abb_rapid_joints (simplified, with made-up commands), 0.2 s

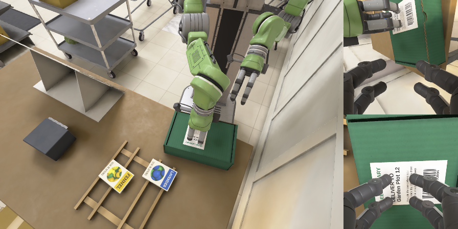R joints -19 18 54 34 46 -129 -114, 589 -24 877, 4 0 -100, -100 0 -4, 23, tips 19 -19 147, 18 20 147, -18 20 147, -18 -20 147. L joints -25 -53 56 116 7 -79 33, 459 85 962, 80 -12 -59, -57 19 -80, 40, tips 18 28 147, 18 -28 147, -18 -28 147, -18 28 147. Torso joints 678. Base. Camera 899 -25 1460, -52 -16 -84, -29 96 0
T_ROB_R: MoveAbsJ [-19.2,17.7,53.9,33.7,46.0,-129.4,-114.2], v10, fine, tool0;
T_ROB_R: g_MoveTo 23.1;
T_ROB_R: Set_thumb [18.6,-19.4,146.7];
T_ROB_R: Set_index [18.4,19.7,147.0];
T_ROB_R: Set_middle [-18.4,19.7,146.7];
T_ROB_R: Set_ring [-18.4,-19.8,146.6];
T_ROB_L: MoveAbsJ [-25.5,-53.0,55.6,116.2,7.4,-78.9,32.7], v10, fine, tool0;
T_ROB_L: g_MoveTo 40.1;
T_ROB_L: Set_thumb [18.4,28.0,147.0];
T_ROB_L: Set_index [18.4,-28.1,146.9];
T_ROB_L: Set_middle [-18.4,-28.3,147.0];
T_ROB_L: Set_ring [-18.4,27.9,146.8];
Set_torso [677.7];
Set_base [0.0,0.0,0.0];

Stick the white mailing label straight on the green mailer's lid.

T_ROB_R: MoveAbsJ [-20.0,11.0,58.9,36.4,47.3,-131.5,-112.0], v150, fine, tool0;
T_ROB_R: Set_thumb [18.3,-18.7,147.5];
T_ROB_R: Set_index [18.4,19.8,146.2];
T_ROB_R: Set_middle [-18.4,19.6,146.8];
T_ROB_R: Set_ring [-18.4,-19.6,146.7];
T_ROB_L: MoveAbsJ [-25.5,-53.0,55.5,116.2,7.4,-78.9,32.7], v20, fine, tool0;
T_ROB_L: Set_thumb [18.4,27.4,146.9];
T_ROB_L: Set_index [18.4,-28.2,146.9];
T_ROB_L: Set_middle [-18.4,-28.4,147.0];
T_ROB_L: Set_ring [-18.4,27.9,146.7];
Set_base [0.0,-0.1,0.0];
